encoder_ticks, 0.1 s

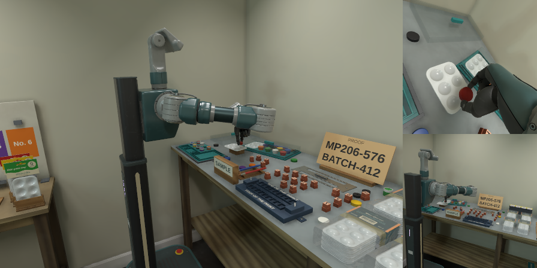R joints 81 34 -91 113 52 -63 53, 512 39 80, 0 0 -100, 83 56 0, 17, tips 15 25 125, 15 69 125, 7 44 66, -10 41 59, -22 41 53. Torso joints 640. Base. Camera -270 -1091 488, 42 87 -25, 90 -44 -4
2967,2437,1015,3331,2635,1336,2649,17,15,25,125,15,69,125,7,44,66,-10,41,59,-22,41,53,640,0,0,2048

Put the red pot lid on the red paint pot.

2958,2336,1018,3317,2613,1300,2684,2,16,31,124,15,63,124,7,45,66,-10,41,59,-21,40,54,640,0,0,2048
